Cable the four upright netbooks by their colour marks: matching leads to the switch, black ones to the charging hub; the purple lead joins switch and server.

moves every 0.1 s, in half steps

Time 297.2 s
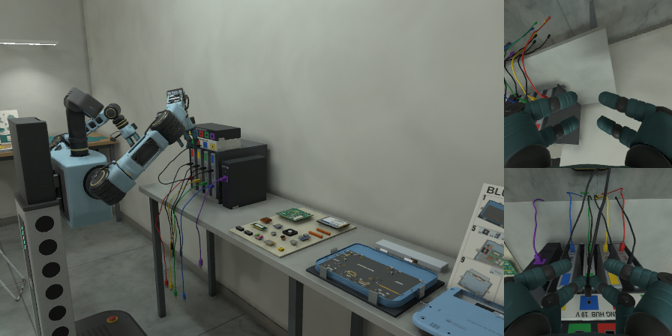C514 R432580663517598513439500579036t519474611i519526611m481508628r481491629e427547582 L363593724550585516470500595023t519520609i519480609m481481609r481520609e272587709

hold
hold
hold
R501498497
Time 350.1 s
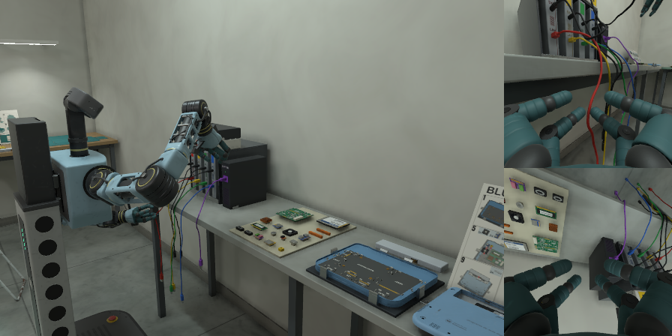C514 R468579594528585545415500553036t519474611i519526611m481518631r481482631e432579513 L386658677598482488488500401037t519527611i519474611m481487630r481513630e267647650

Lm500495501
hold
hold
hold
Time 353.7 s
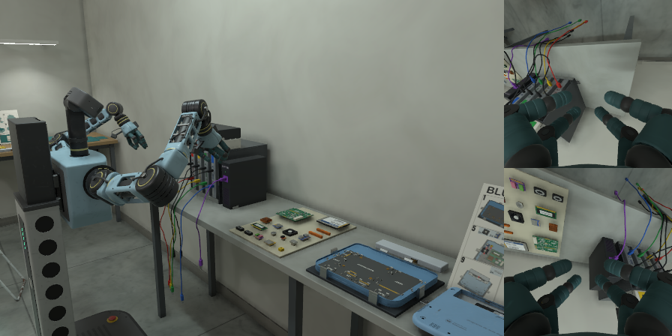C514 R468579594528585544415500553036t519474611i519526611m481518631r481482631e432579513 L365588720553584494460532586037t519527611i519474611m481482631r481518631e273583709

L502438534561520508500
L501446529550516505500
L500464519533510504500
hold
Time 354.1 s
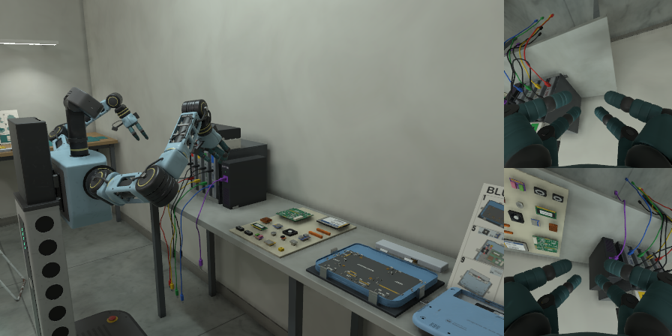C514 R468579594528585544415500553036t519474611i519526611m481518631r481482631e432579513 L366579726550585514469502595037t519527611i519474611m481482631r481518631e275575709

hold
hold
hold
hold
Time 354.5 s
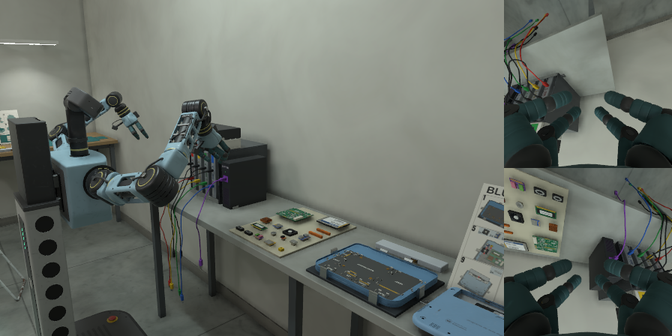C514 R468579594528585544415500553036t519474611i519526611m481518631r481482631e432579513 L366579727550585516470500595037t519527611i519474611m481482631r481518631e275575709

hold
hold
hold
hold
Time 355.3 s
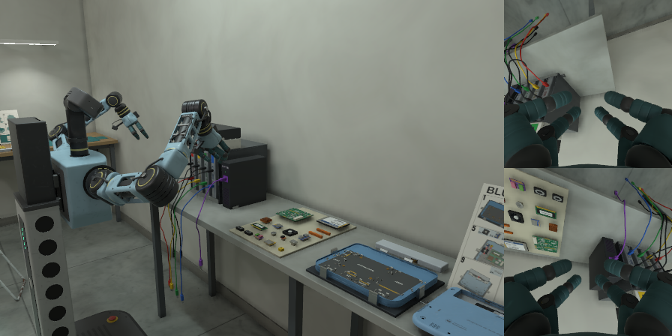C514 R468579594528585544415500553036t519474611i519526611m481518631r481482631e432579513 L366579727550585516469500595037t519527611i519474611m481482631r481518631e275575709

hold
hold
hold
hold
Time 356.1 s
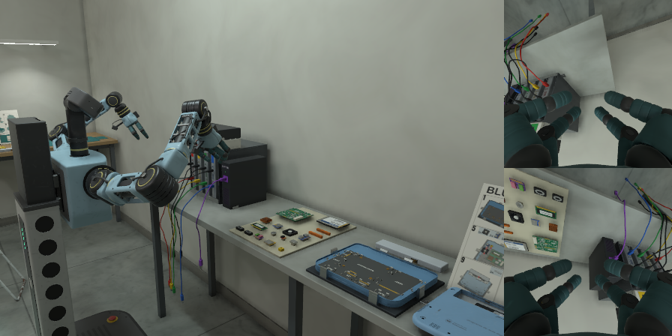C514 R468579594528585544415500553036t519474611i519526611m481518631r481482631e432579513 L366579727550585516469500595037t519527611i519474611m481482631r481518631e275575709

hold
hold
hold
hold
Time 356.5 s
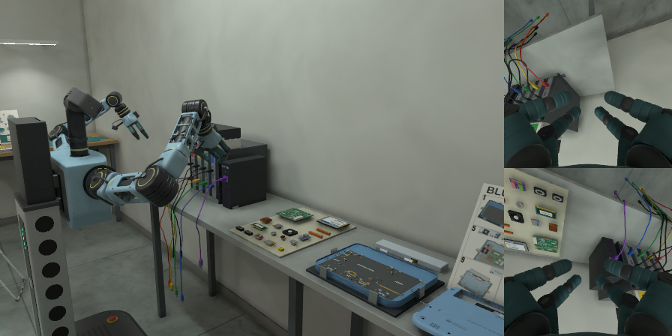C514 R468579594528585544415500553036t519474611i519526611m481518631r481482631e432579513 L366579727550585516469500595037t519527611i519474611m481482631r481518631e275575709

hold
hold
hold
hold
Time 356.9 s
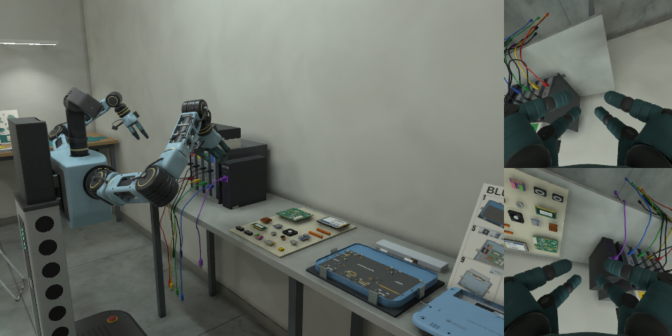C514 R468579594528585544415500553036t519474611i519526611m481518631r481482631e432579513 L366579727550585516469500595037t519527611i519474611m481482631r481518631e275575709

hold
hold
hold
hold
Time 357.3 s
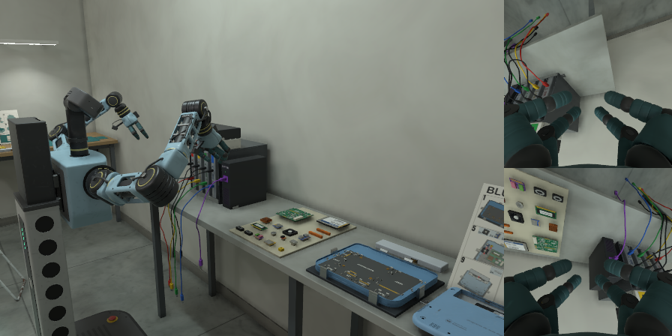C514 R468579594528585544415500553036t519474611i519526611m481518631r481482631e432579513 L366579727550585516469500595037t519527611i519474611m481482631r481518631e275575709

L486524508
L475550520501502502500
L453580542503504505500
L437598559505506509500
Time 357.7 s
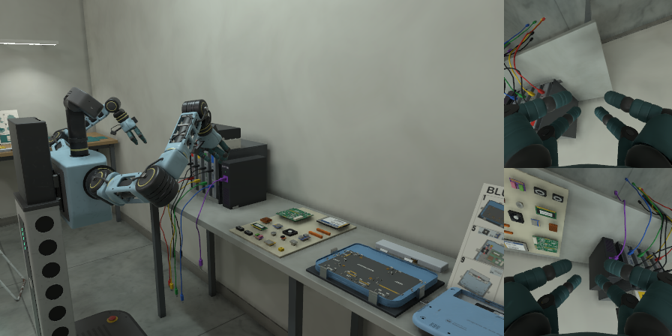C514 R468579594528585545415500553036t519474611i519526611m481518631r481482631e432579513 L361588731549585516471499596037t519527611i519474611m481482631r481518631e273582709

L427612569506506510500
L422618572508508514500e477608481
L421624571508508516500e476598472
L422628568509510518500e474588464
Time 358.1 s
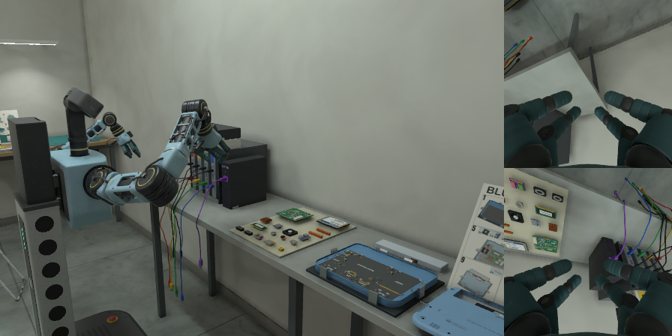C514 R468579594528585545415500553036t519474611i519526611m481518631r481482631e432579513 L348607743544588517476493597037t519527611i519474611m481482631r481518631e269601706

L423632562510512520500
L426636559512512523500
L429640549513514525500
L433644540514518527500
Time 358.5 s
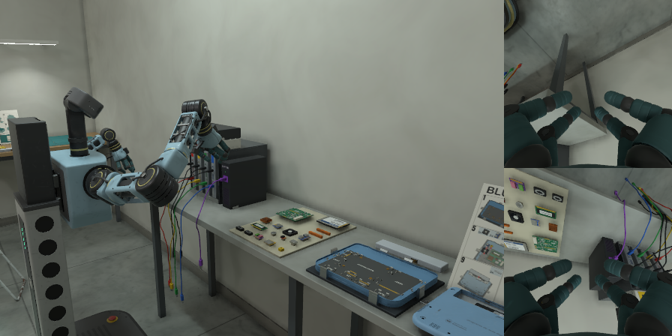C514 R468579594528585545415500553036t519474611i519526611m481518631r481482631e432579513 L336631753535592519485485598037t519527611i519474611m481482631r481518631e265614700

L438648528515520528500
L445652517516524530500e476530456
L454656502517528532500e475520459
L464658487518532534500
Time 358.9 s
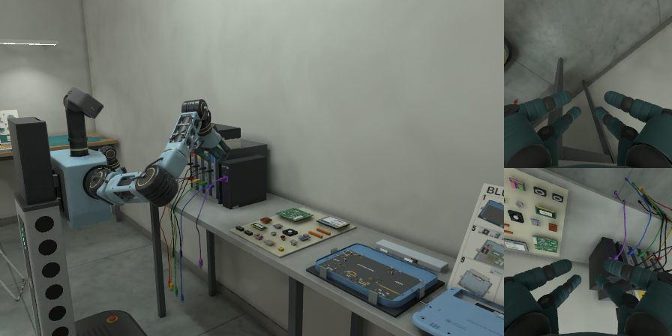C514 R468579594528585545415500553036t519474611i519526611m481518631r481482631e432579513 L327656756522595523503476597037t519527611i519474611m481482631r481518631e262620692

L476658468519536535500
L489654451520540537500
L503646431520546537500
L518636413519550535500
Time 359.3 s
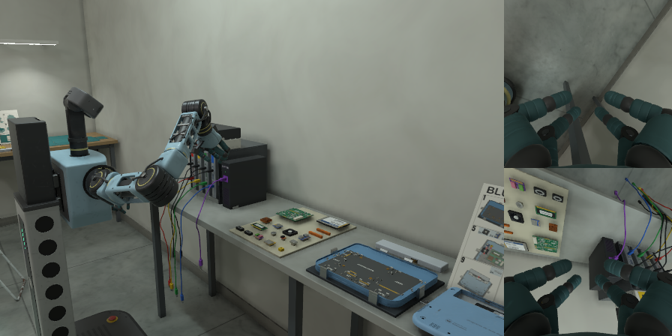C514 R468579594528585544415500553036t519474611i519526611m481518631r481482631e432579513 L326682748508595530531469590037t519527611i519474611m481482631r481518631e259621688

L531622395520554533500
L544608383520556530500e520508521
L553592375521558527500e531534512
L561578368522558524500e536560495
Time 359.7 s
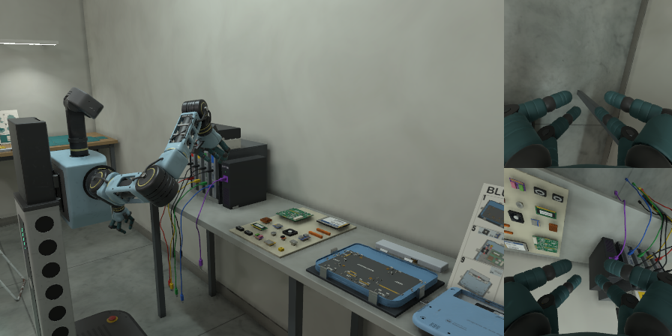C514 R468579594528585544415500553036t519474611i519526611m481518631r481482631e432579513 L333701729502591540563468570037t519527611i519474611m481482631r481518631e261622691

L570564365522560522500e540580474
L577550360522560517500e543588458
L583536359524562513500e545586450
L585526358528562511500
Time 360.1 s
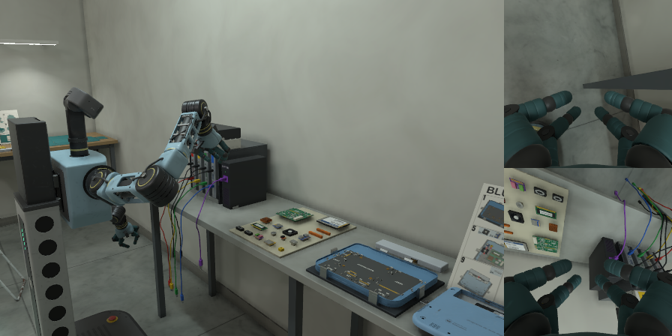C514 R468579594528585544415500553036t519474611i519526611m481518631r481482631e432579513 L346709706508585551586468539037t519527611i519474611m481482631r481518631e268636685

L588514359528562509500
L591506359532562507500
L593494363535562504500
L592488366539562502500
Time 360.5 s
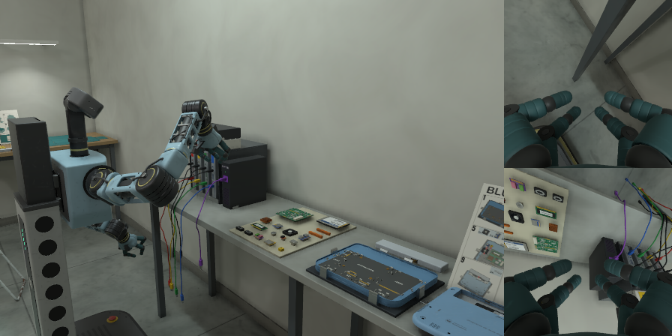C514 R468579594528585544415500553036t519474611i519526611m481518631r481482631e432579513 L362710683524575561595469500037t519527611i519474611m481482631r481518631e278648676

L593478367540564501500e558546444
L592470373544564499500
L591464380546562498500
L589458388549560496500
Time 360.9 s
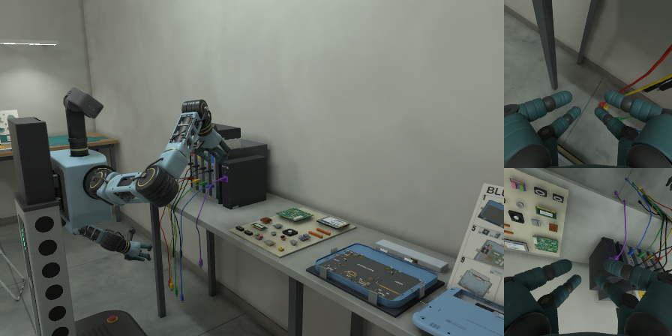C514 R468579594528585545415500553036t519474611i519526611m481518631r481482631e432579513 L378704662547559566588475459037t519527611i519474611m481482631r481518631e288656667

L587454399552558497500
L582452411554556496500
L579456434554552496500
L575462458549548496500e584502538
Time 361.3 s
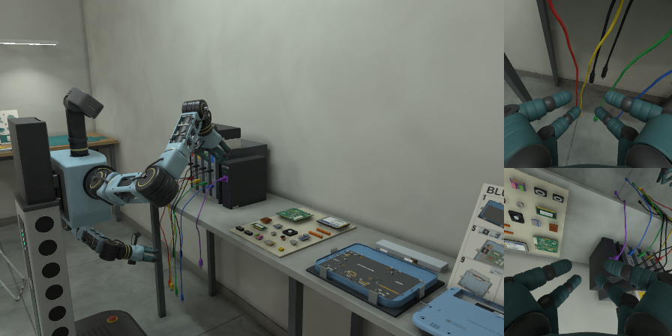C514 R468579594528585545415500553036t519474611i519526611m481518631r481482631e432579513 L393696647569537563570491429037t519527611i519474611m481482631r481518631e299659663

L568474492536532497500e585494556
L559488521e570490554
L540498527507506500500
hold
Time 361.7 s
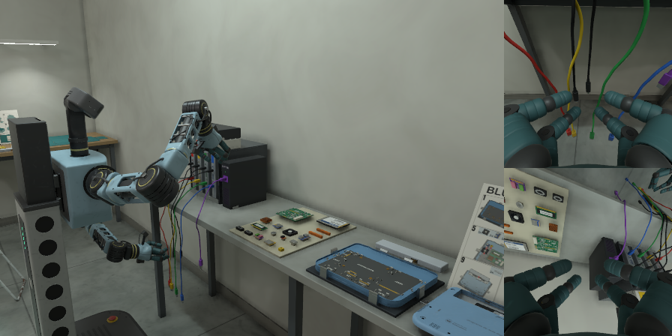C514 R469579594528585545415500553036t519474611i519526611m481518631r481482631e432579513 L403693649575529559562500421037t519527611i519474611m481482631r481518631e311658670

L504500507
hold
hold
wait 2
L515494517499508498500
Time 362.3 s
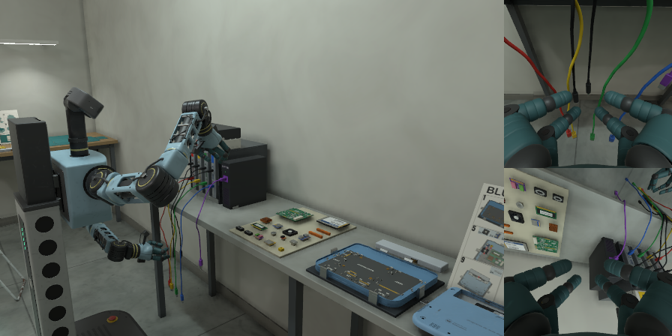C514 R468579594528585545415500553036t519474611i519526611m481518631r481482631e432579513 L403693649575529559561500421037t519527611i519474611m481482631r481518631e311658671

L531492533498514497500
L544490542500516496500
L545492541500512496500
L541494534
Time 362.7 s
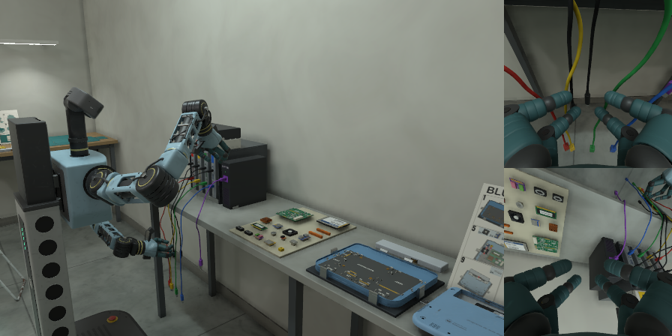C514 R468579594528585545415500553036t519474611i519526611m481518631r481482631e432579513 L409692655580528553555499417037t519527611i519474611m481482631r481518631e312656677

L538496528
L536498525
L532498523
L524498516
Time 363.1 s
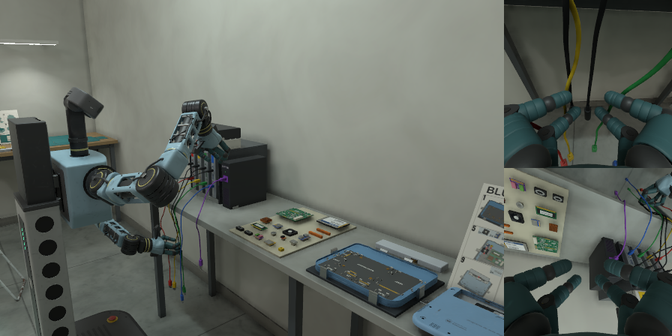C514 R468579594528585545415500553036t519474611i519526611m481518631r481482631e432579513 L416692659581527552555498416037t519527611i519474611m481482631r481518631e316655678

hold
hold
hold
hold
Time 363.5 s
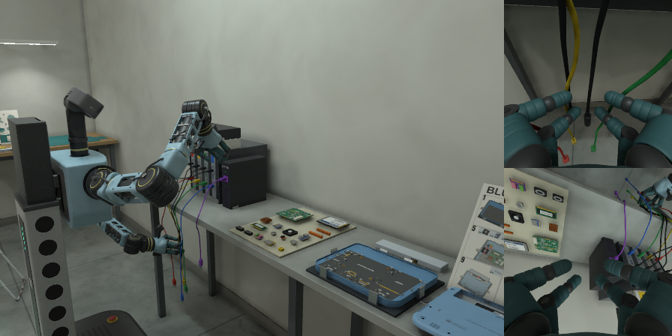C514 R468579594528585545415500553036t519474611i519526611m481518631r481482631e432579513 L417692660581528552554498416037t519527611i519474611m481482631r481518631e316655678

hold
hold
hold
hold
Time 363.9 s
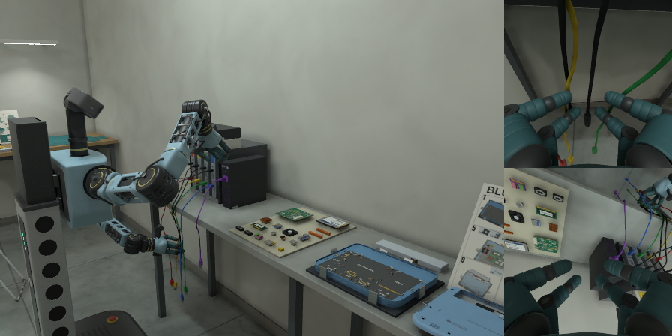C514 R468579594528585545415500553036t519474611i519526611m481518631r481482631e432579513 L417692660581528552554498416037t519527611i519474611m481482631r481518631e316655678

hold
hold
hold
hold
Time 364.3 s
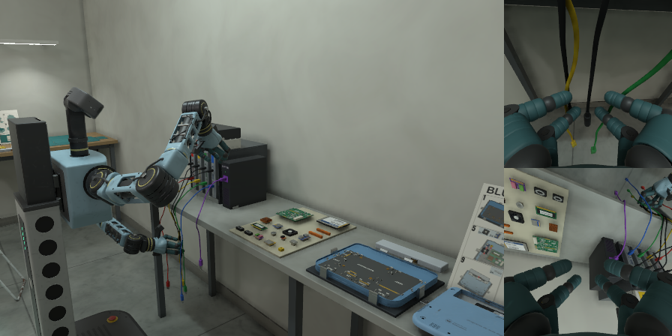C514 R468579594528585545415500553036t519474611i519526611m481518631r481482631e432579513 L417692660581528552554498416037t519527611i519474611m481482631r481518631e316655678

hold
Lm500512499r500488499
Lm500521492r500480492
Lm500520491r500480491
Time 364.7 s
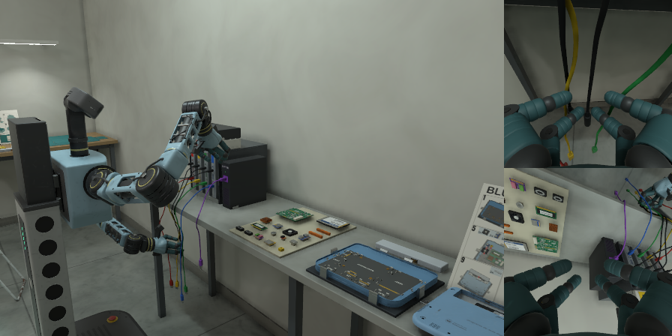C514 R468579594528585545415500553036t519474611i519526611m481518631r481482631e432579513 L417692660581528552554498416037t519527611i519474611m481490630r481509630e316655678

Lm500520489r500481489
Lr500481489
Lm500519489
hold
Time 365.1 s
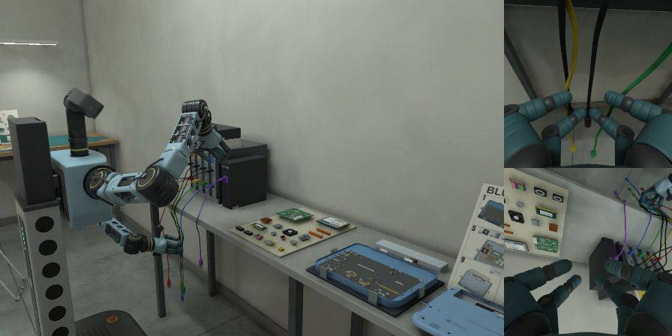C514 R468579594528585545415500553036t519474611i519526611m481518631r481482631e432579513 L417692660581528552554498416037t519527611i519474611m481491629r481509629e316655678

hold
hold
hold
hold
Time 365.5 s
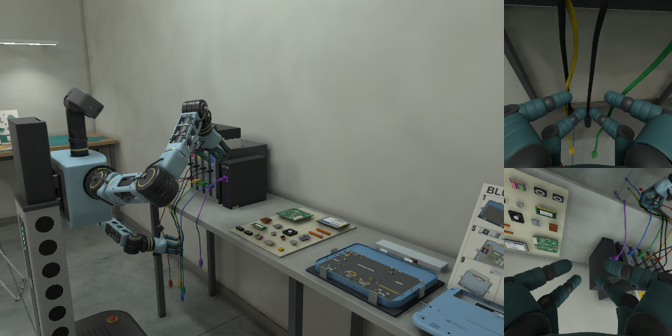C514 R468579594528585545415500553036t519474611i519526611m481518631r481482631e432579513 L417692660581528552554498416037t519527611i519474611m481491629r481509629e316655678

hold
hold
hold
hold
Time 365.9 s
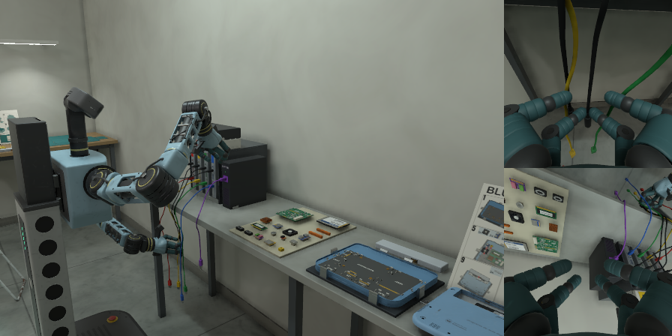C514 R468579594528585545415500553036t519474611i519526611m481518631r481482631e432579513 L417692660581528552554498416037t519527611i519474611m481491629r481509629e316655678

hold
hold
hold
hold
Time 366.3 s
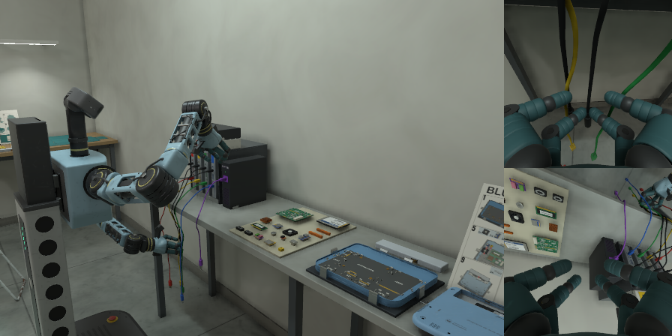C514 R468579594528585545415500553036t519474611i519526611m481518631r481482631e432579513 L417692660581528552554498416037t519527611i519474611m481491629r481509629e316655678

hold
hold
hold
hold
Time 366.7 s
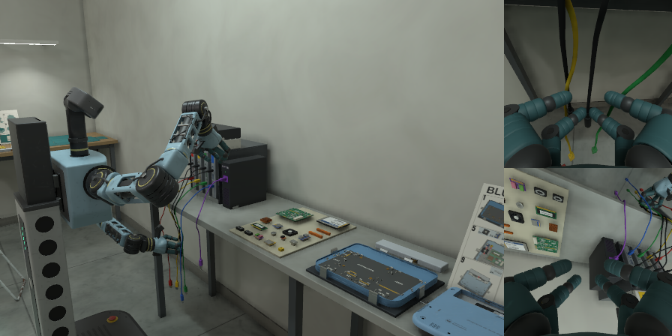C514 R468579594528585545415500553036t519474611i519526611m481518631r481482631e432579513 L417692660581528552554498416037t519527611i519474611m481491629r481509629e316655678

hold
hold
hold
hold
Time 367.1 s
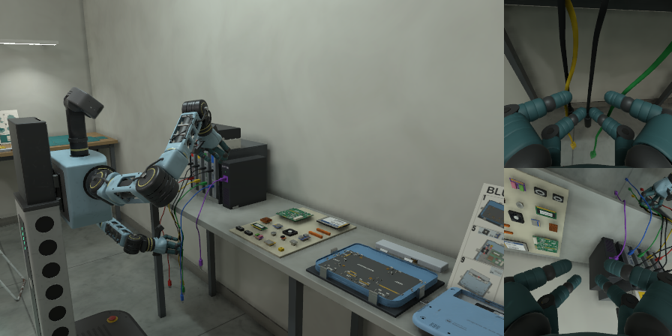C514 R468579594528585545415500553036t519474611i519526611m481518631r481482631e432579513 L417692660581528552554498416037t519527611i519474611m481491629r481509629e316655678

hold
hold
hold
hold
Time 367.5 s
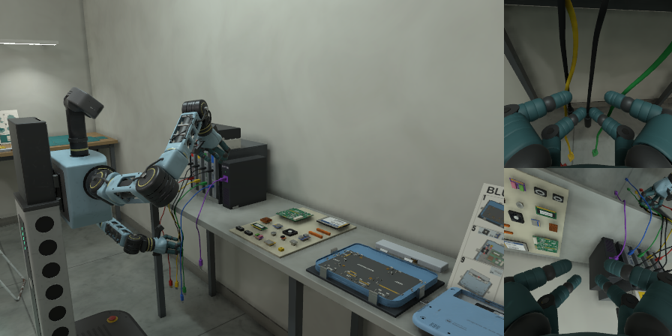C514 R468579594528585545415500553036t519474611i519526611m481518631r481482631e432579513 L417692660581528552554498416037t519527611i519474611m481491629r481509629e316655678

hold
hold
hold
hold
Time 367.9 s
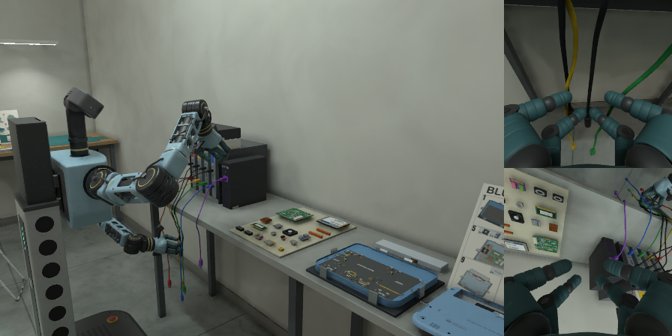C514 R468579594528585545415500553036t519474611i519526611m481518631r481482631e432579513 L417692660581528552554498416037t519527611i519474611m481491629r481509629e316655678

hold
hold
hold
hold
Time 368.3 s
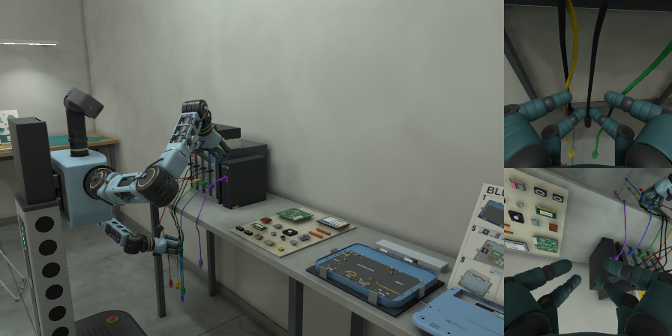C514 R468579594528585545415500553036t519474611i519526611m481518631r481482631e432579513 L417692660581528552554498416037t519527611i519474611m481491629r481509629e316655678

hold
hold
hold
hold
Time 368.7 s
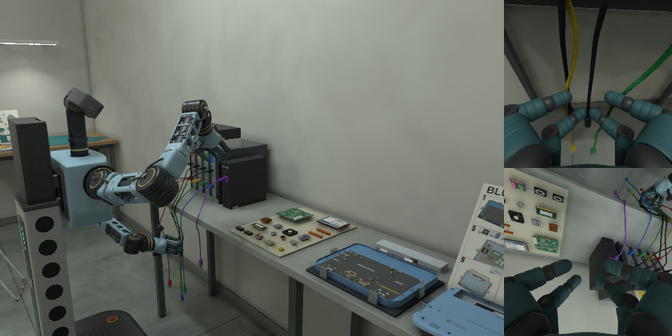C514 R468579594528585545415500553036t519474611i519526611m481518631r481482631e432579513 L417692660581528552554498416037t519527611i519474611m481491629r481509629e316655678

hold
hold
hold
hold
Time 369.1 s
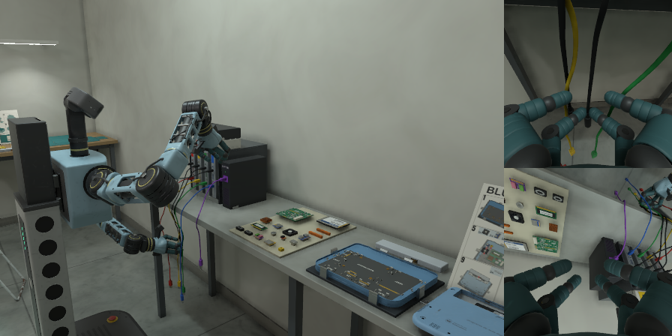C514 R468579594528585545415500553036t519474611i519526611m481518631r481482631e432579513 L417692660581528552554498416037t519527611i519474611m481491629r481509629e316655678

L478488487e493496509
L461478477497502502500e490492518
L450470471483506503500e479486531
L456468473469510507500e480478549
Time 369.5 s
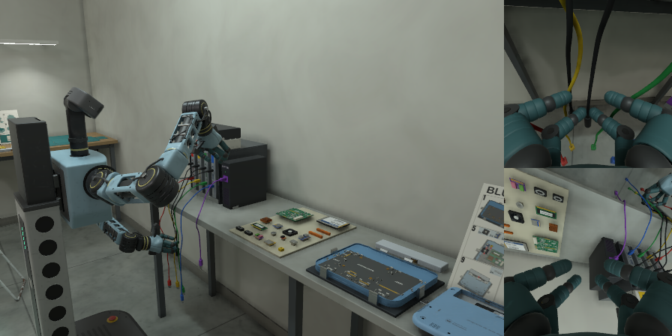C514 R468579594528585545415500553036t519474611i519526611m481518631r481482631e432579513 L413689657581530550553496416037t519527611i519474611m481491629r481509629e315654681

L466464471453514512500e493464567
L476456468441516519500e514450578
L486442462434512526500e538438580
L492424456432508531500e560430573
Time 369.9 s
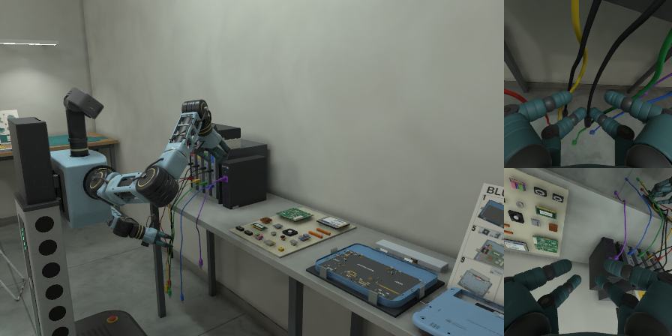C514 R468579594528585545415500553036t519474611i519526611m481518631r481482631e432579513 L408683652581550532548475416037t519527611i519474611m481491629r481509629e316647693

L497400453435502539500e585424561
L497378453441496545500e604414549
L497358455448490545500e621396539
L494344462455484546500e627376529
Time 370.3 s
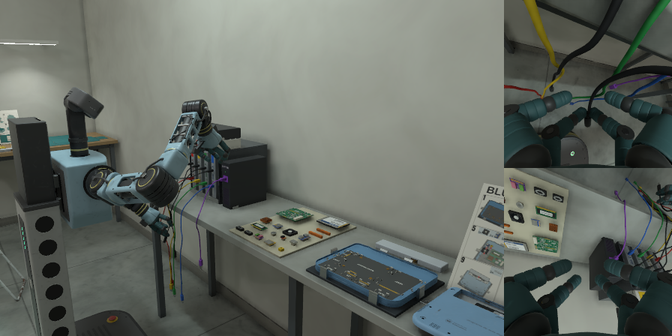C514 R469579594528585545415500553036t519474611i519526611m481518631r481482631e432579513 L408665644566574511557459429037t519527611i519474611m481491629r481509629e331633702

L488338472466476544500e622356520
L484334481473470540500e605338512
L480334491480464537500e581326507
L478336502483460534500e554314500
